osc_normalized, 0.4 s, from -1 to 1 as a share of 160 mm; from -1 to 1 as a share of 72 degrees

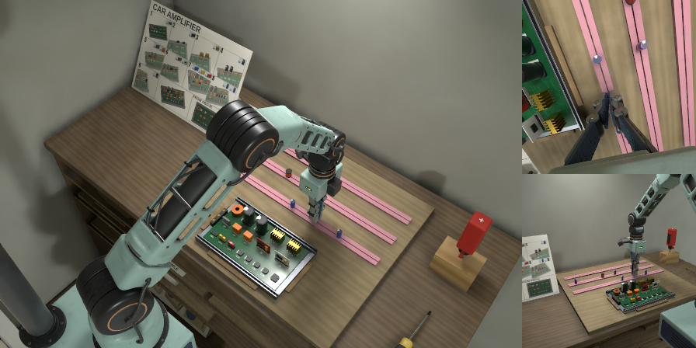R 569 -76 59, 0 0 -100, 100 -3 0, 4. Base. Camera -132 -469 1170, 49 41 -77, 63 -77 0

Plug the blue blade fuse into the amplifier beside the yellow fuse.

[-0.196, 0.167, 0.258, -0.003, 0.004, -0.381, 1.00, 0.000, 0.000, 0.000]
